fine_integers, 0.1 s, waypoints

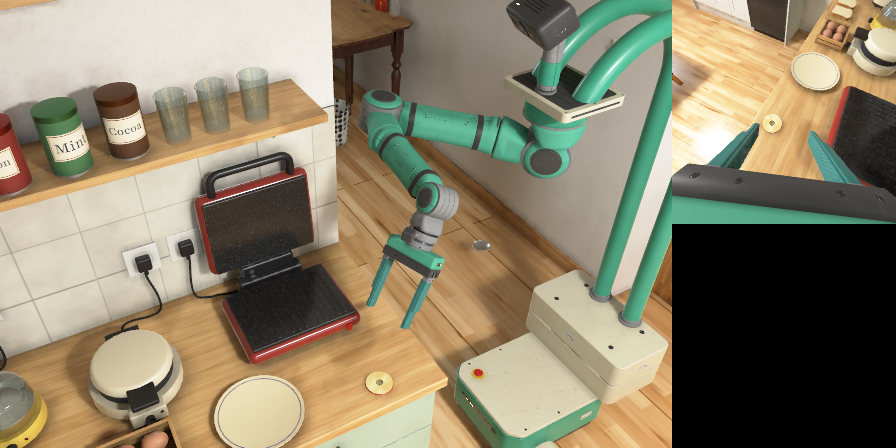R 616 154 164, 53 19 -82, 33 -94 0, 90. Camera 1153 1011 1225, -34 -70 -62, -89 45 -3
61611,15448,16432,-28664,-4868,-8889,9000

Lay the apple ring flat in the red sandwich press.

63499,18216,12790,-28831,-4893,-8326,9000
